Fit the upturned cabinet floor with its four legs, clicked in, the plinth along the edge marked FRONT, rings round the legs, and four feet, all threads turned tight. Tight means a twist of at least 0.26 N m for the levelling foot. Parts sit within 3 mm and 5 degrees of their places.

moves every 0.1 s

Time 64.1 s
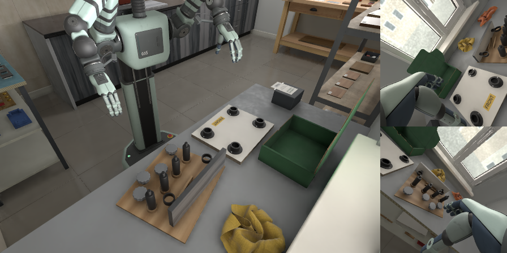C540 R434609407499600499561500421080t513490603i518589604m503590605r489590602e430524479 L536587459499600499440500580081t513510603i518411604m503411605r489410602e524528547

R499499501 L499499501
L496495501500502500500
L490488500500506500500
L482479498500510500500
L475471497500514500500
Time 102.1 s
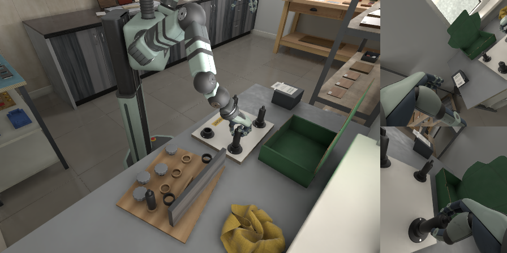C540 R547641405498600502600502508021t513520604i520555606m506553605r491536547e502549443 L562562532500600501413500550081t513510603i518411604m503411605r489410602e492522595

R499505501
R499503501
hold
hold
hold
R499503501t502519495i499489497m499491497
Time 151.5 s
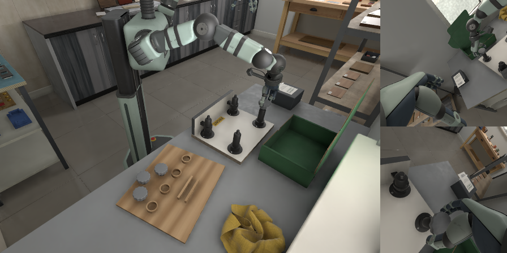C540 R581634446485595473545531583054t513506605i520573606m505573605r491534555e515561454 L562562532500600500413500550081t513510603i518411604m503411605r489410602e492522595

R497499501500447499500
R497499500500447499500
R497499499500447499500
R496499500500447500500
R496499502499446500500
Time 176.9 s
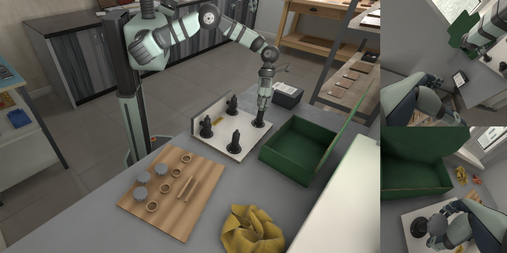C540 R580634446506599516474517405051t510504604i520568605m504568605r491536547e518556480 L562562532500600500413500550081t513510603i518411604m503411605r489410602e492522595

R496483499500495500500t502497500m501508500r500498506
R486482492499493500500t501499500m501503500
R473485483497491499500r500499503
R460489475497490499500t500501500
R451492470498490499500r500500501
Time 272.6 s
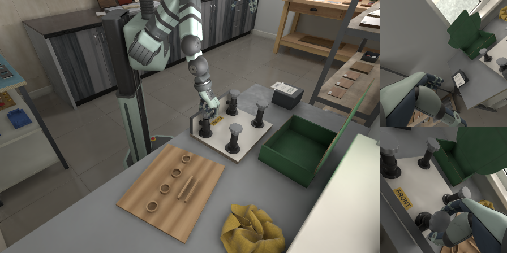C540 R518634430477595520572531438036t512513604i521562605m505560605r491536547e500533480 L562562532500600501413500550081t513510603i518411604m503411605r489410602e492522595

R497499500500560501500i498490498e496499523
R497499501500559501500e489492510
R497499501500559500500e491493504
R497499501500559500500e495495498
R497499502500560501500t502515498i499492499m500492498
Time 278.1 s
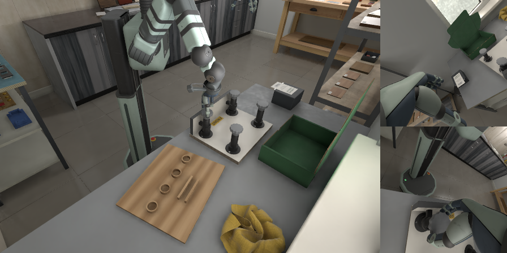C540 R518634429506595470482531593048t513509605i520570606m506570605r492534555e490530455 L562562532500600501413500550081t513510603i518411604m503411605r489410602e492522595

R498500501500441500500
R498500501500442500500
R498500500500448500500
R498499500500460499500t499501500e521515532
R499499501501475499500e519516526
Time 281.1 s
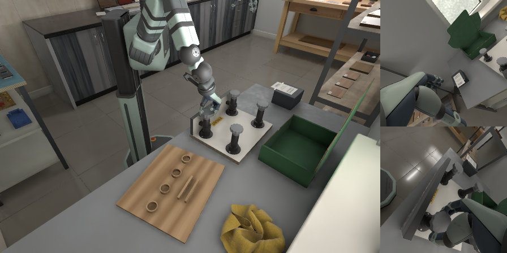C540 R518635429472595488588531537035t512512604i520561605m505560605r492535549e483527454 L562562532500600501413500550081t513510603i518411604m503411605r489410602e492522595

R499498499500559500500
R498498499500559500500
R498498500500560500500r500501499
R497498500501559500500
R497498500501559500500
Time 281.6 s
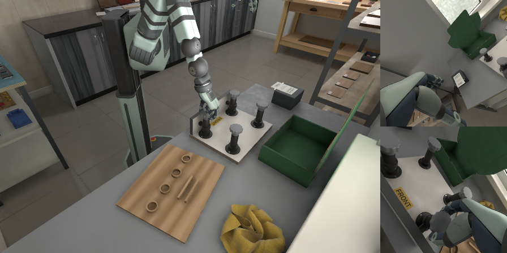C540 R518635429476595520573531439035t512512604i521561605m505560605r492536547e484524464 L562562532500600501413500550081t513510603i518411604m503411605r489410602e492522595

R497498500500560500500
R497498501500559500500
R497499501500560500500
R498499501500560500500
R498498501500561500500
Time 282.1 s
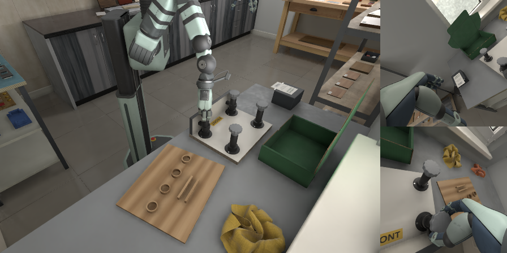C540 R518635429506595530479531407035t512512604i520561605m505560605r492536547e491526476 L562562532500600501413500550081t513510603i518411604m503411605r489410602e492522595

R498498502500560500500
R498499502500560500500t504516497
R499498502500559500500
R499498503500560500500
R500498503499560499500
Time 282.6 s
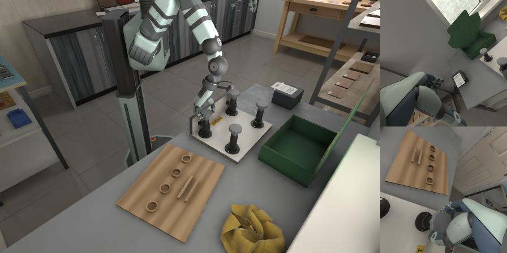C540 R518635429529595508407530477035t513512604i520561605m505560605r492536547e492528467 L562562532500600500413500550081t513510603i518411604m503411605r489410602e492522595

R500498503499557499500
R501498502500545499500
R501498502500534500500
R501498502500527500500
R501498502500525499500
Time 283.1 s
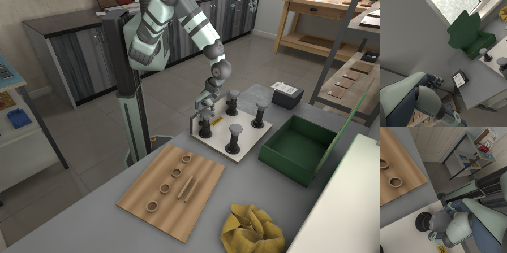C540 R518635429527595486415530543035t513512604i520561605m505560605r492536547e487530451 L562562532500600501413500550081t513510603i518411604m503411605r489410602e492522595

R501498501500525499500t501515497e478512459
R501498501500524499500
R501498501500523499500
R501497500500517499500e480539449
hold
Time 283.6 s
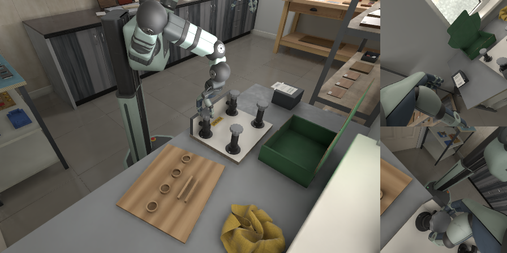C540 R518636428521595478437530571035t512512604i520561605m505560605r492536547e474543424 L561562531500600501413500550081t513510603i518411604m503411605r489410602e492522595

R500497502
hold
Rt501515498
R499497501500499500500t500507499i499496499m500496499
R499497501500498500500t499500500i500500501m500500501
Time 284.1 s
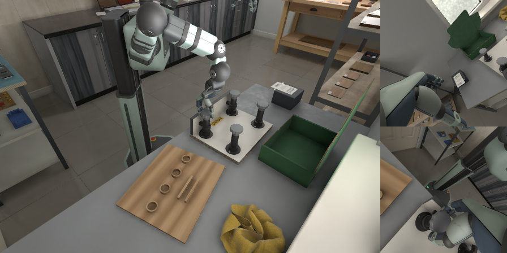C540 R518636429521595477436531571036t513512604i520562605m505560605r492536547e473544423 L562562532500600501413500550081t513510603i518411604m503411605r489410602e492522595

R499497501500495500500t500499500i500501500m500501500
R499497501500491500500
R499498501500481500500t500499500i500499499m500501499
R498498501500468500500t500498500i500499500m500501500
R498498500500456501500t500495500i500504500m500506500r500500501
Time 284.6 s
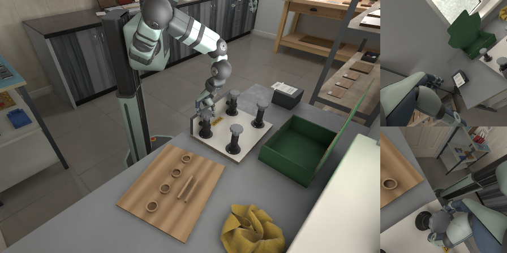C540 R519635429528595487415531543042t513510604i521565605m505563605r492536547e477541428 L562562532500600501413500550081t513510603i518411604m503411605r489410602e492522595

R498497500500448504500t500495500i500507500m500511500r500499504
R498497500500443505500t500497500i499507499m500511499
R499498500500442505500t500500501i499504500m500505500r500499505
R499498499499442506500t500501500i499500500m500500499r500499504
R500498500497442505500i500499500m500498500r500499504e506489527
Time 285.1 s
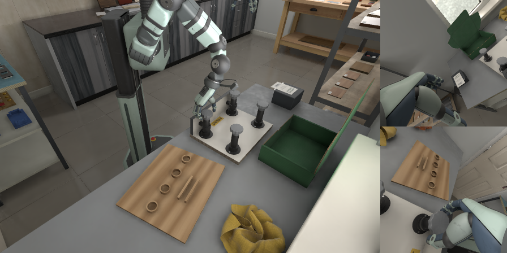C540 R518634429518598512418522446052t513507605i520572605m505572605r492534554e486532446 L562562532500600501413500550081t513510603i518411604m503411605r489410602e492522595

R500497500496443504500
R500497500496442503500
R500497501496443502500
R501498502495443501500
R501498501496442500500
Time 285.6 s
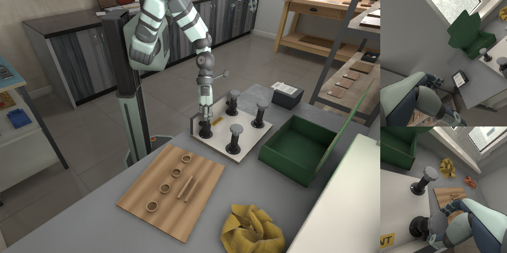C540 R518633429499599513508513401051t513507604i520571605m505571605r492534555e481526453 L562562532500600500413500550081t513510603i518411604m503411605r489410602e492522595

R501499501498443499500
R500499501500447499500e464499475
R499500501500455500500e479494498
R500499501499460500500e494492514
R501499503499457500500e499495511
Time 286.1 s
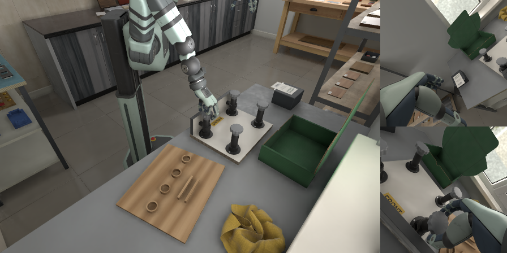C540 R518634429490599507581512443051t513507604i520571605m505571605r492534555e468523449 L561562532500600501413500550081t513510603i518411604m503411605r489410602e492522595

R501499503500450500500e504500503
R500499502501445500500e516505500
R500499501501443499500e532509501
R499499502500442499500e538515498
R499499503500442499500
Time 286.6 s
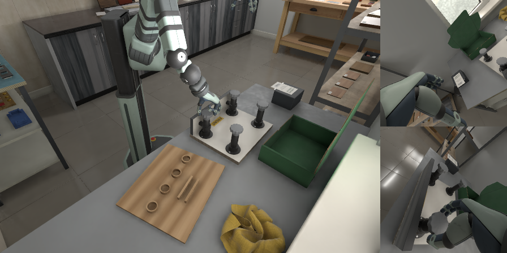C540 R519634429488599495591513540051t513507604i520571605m505571605r492534555e479526450 L562562532500600501413500550081t513510603i518411604m503411605r489410602e492522595

R499499504500442499500e519517485
R498499503501442500500
R497500502500442500500
R497500502500443500500
R497499502500443500500
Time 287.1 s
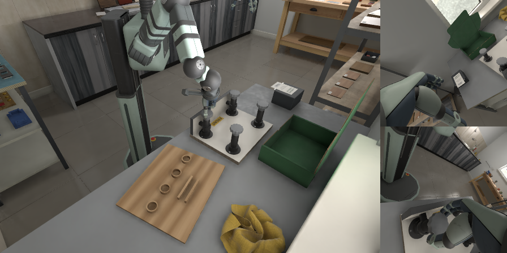C540 R518634429498599488519513597051t513507604i520571605m505571605r492534555e490535446 L561562532500600501413500550081t513510603i518411604m503411605r489410602e492522595

R498499502500443500500
R498500502500449500500
R498500501501461500500
R498499501501476500500
R498499501500489500500
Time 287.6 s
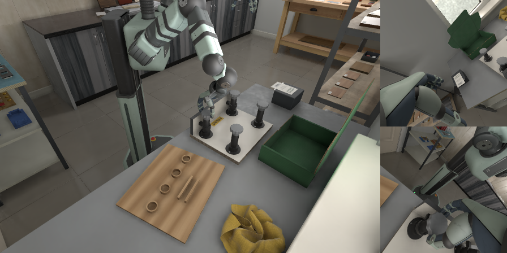C540 R518633429507599491443511581052t513507604i520571605m505571605r492534555e502541455 L562562532500600500413500550081t513510603i518411604m503411605r489410602e492522595

hold
hold
Rt499501500
R499499501t500501500i500496500m500497500
R499499500500502499500i500494500m500495500
R499499500500503499500m500495500
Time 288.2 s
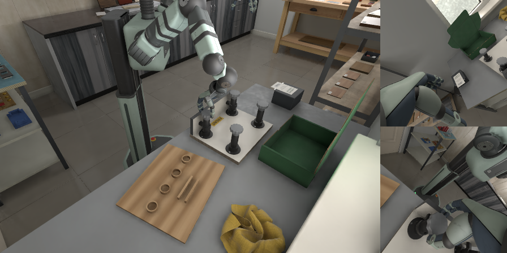C540 R518633429507599491442512580049t513507604i520568605m505569605r492534555e503541455 L562562532500600501413500550081t513510603i518411604m503411605r489410602e492522595

R499499500500503500500i500495500m500495500
R499499500500503500500i500501500m500495500
R499499500499503500500t500507500i500498500m500498500
R499499501499504500500t501521498i499491499m500492498r500500498
R499499501500503500500t502532493i499484497m499485495
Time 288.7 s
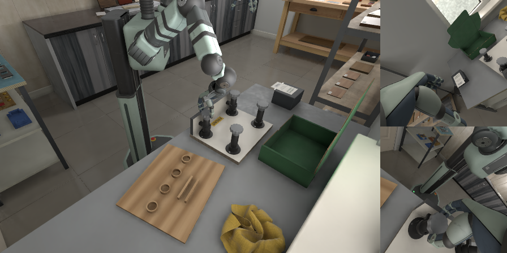C540 R518633429507599489447512584044t512510604i520566605m505566605r492534555e502540454 L562562532500600500413500550081t513510603i518411604m503411605r489410602e492522595

R499499501500509500500t503534491i498483496m499483494r500500497e491496490
R500499501500520500500t504535490i498482496m499481494
R500499502500534500500i498482496r500500498
R501499501500547500500t503531492i498484497m500483495r500500498
R501499501499554500500t502524495i498487498m500487497r500500498
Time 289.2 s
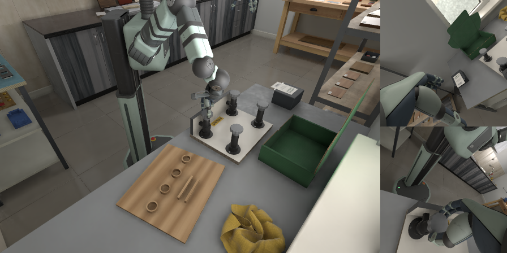C540 R518633429501599488491512599041t512511605i520565605m505565605r492534551e492536446 L561562532500600501413500550081t513510603i518411604m503411605r489410602e492522595

R501499501499557500500r500500498
R501499500500556500500t503528493i498485497m500484495r500500498
R500499500500556500500t503526494m500485496r500500498
R500499500499557500500t502524495i499486498m500486496r500501498e487485514
R500499499499556500500e502488526
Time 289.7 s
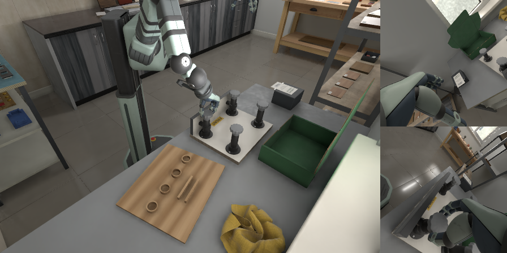C540 R519634429491599492575512565042t512511605i520565605m505566605r492534549e480528447 L562562532500600501413500550081t513510603i518411604m503411605r489410602e492522595

R500499499500556500500t503528493i498485497m500484495
R499500499500557500500t503531492i498483497m499483495r500501499
R498500499499556501500t503529492e518494544
R498500499500553501500t502524495i498486497m499486496
R498500500500552501500t503529492i497483496m500483495r499501500
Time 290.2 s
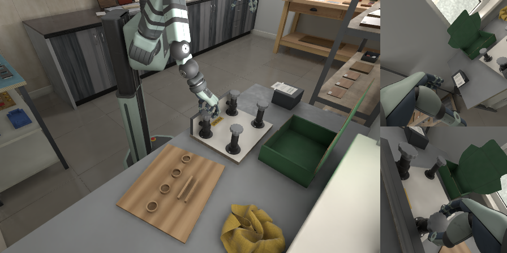C540 R519634429489599505590512459042t513511605i521565606m505566605r492536547e486524467 L562562532500600501413500550081t513510603i518411604m503411605r489410602e492522595

R497500500500552501500t503532491i497482496m500482495
R497501500500552501500t503534490i498481496m500481494e517512548
R496501501500553501500e508508530
R496501501500556500500e505506515
R497501500500557500500e506504500
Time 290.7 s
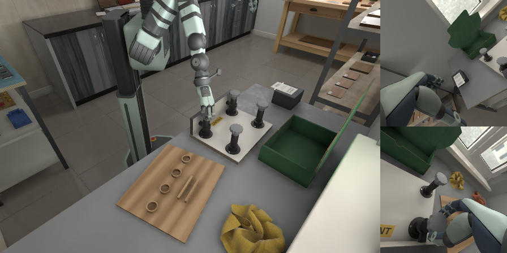C540 R519634428498599512517512402041t513511605i521565605m505565605r491536547e494528487 L562562532500600500413500550081t513510603i518411604m503411605r489410602e492522595

R497501501501558501500
R497502501501558501500
R498502501500556500500t501526494i497486497m500486496
R498503502500550500500t502528493
R498504502501542500500t503532491i498484496m499484495
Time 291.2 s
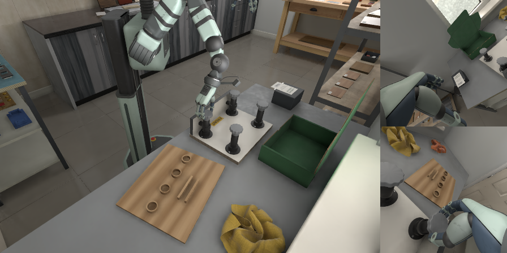C540 R518634428509599507425511435042t512510605i520565605m506565605r491536547e499532480 L562562532500600500413500550081t513510603i518411604m503411605r489410602e492522595

R498504502501534500500t504535490i498482496m499482495
R499504502501528500500i498483496
R499504502501526500500t507536490
R499504503501526499500m499482494
R499504503501526499500t511536490
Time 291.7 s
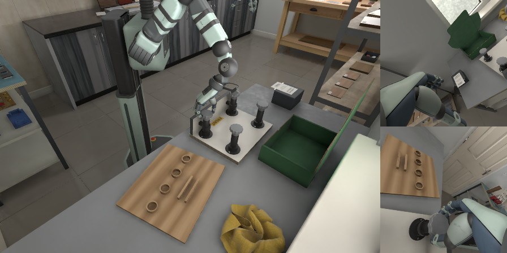C540 R518634428512599501402512483041t506511604i521563605m507566605r491536547e499533467 L562562532500600500413500550081t513510603i518411604m503411605r489410602e492522595

R499504503502525500500
R500504503502519500500t515536489m497481494
R500504503501513499500
R500504503501510499500t517536489
R500499501500497500500
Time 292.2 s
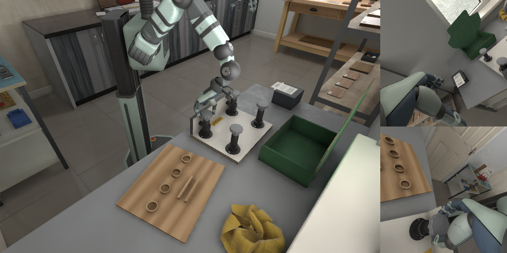C540 R518634428511599498402512513040t504511604i522562605m507566605r491536547e497534458 L561562532500600500413500550081t513510603i518411604m503411605r489410602e492522595

Rt520536489
hold
R499500501
hold
Rt511523496i497490498m499488497
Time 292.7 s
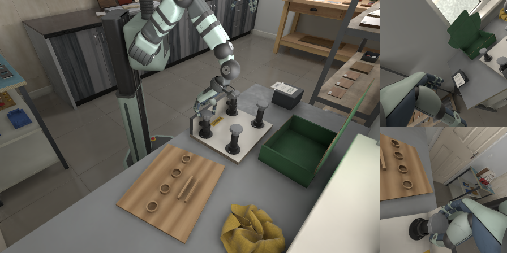C540 R518634428511599498401511506041t509511604i522563605m506566605r491536547e497533461 L562562532500600500413500550081t513510603i518411604m503411605r489410602e492522595

R499500500501500500500t501504500i500498500m500498500
R499500500500499500500t499500500i501500500m500501500
R500500500500498500500t499500500i500501500
R500499501500497500500i500501500m500501500
R499499501500496499500t501500500i500501500m500501500
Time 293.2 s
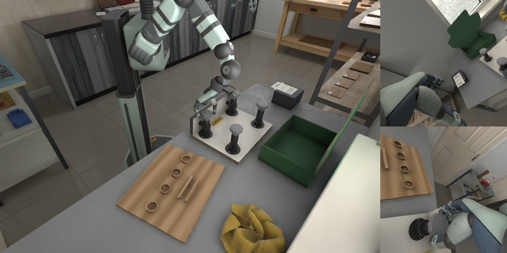C540 R518634428511599499401511503046t508508604i522565605m506568605r491536547e498533462 L562562532500600500413500550081t513510603i518411604m503411605r489410602e492522595

R499499500500495499500t501497499i500504500m500504500
R499498500500493500500t502494500i499508500m500508500r500499503
R499495501500493500500t503493500i499509500m500510500r501498505
R499487501500495500500t503493500i499510500m500510500r501498506
R499477501t502494500i499508500m499508500r500499505
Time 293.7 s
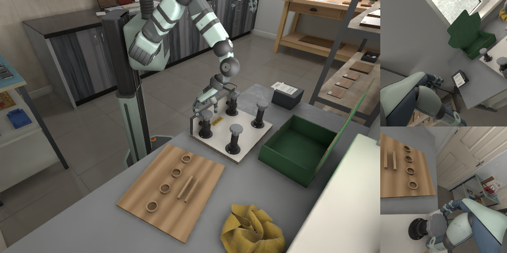C540 R518631428511599500401511492063t511501604i521576605m506578605r492534552e497532466 L562562532500600500413500550081t513510603i518411604m503411605r489410602e492522595

R499466500m499504500
R499460500m500501500r500500502
R499461501m500499500
R499467501
R499474501
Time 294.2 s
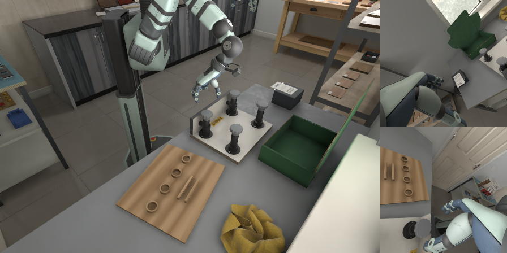C540 R518613428512599500401512492071t512497604i520580605m505581605r492534555e490526473 L561562532500600500413500550081t513510603i518411604m503411605r489410602e492522595

R500482500
R500491500
hold
hold
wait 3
R498500500
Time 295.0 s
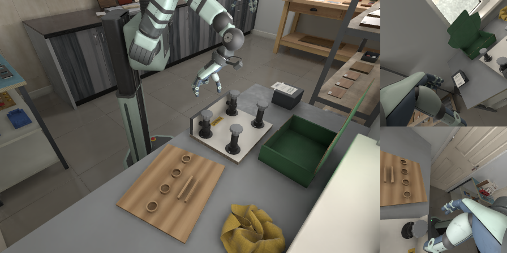C540 R518608428511599500401511492071t512497604i520580605m505581606r492534555e489525475 L562562532500600500413500550081t513510603i518411604m503411605r489410602e492522595

hold
hold
R499500501
hold
hold
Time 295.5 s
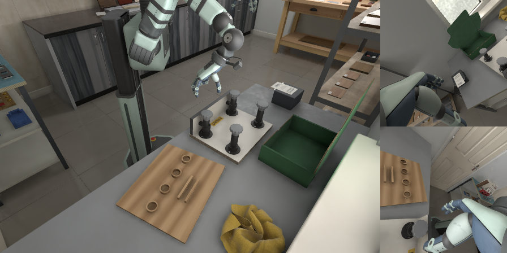C540 R518609428511599500401511492071t512497604i520580605m505581606r492534555e489525475 L562562532500600500413500550081t513510603i518411604m503411605r489410602e492522595

hold
hold
hold
hold
hold
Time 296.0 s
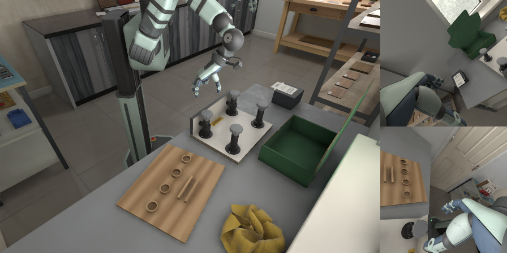C540 R518609428511599500401511492071t512497604i520580605m505581606r492534555e489525475 L562562532500600500413500550081t513510603i518411604m503411605r489410602e492522595

done
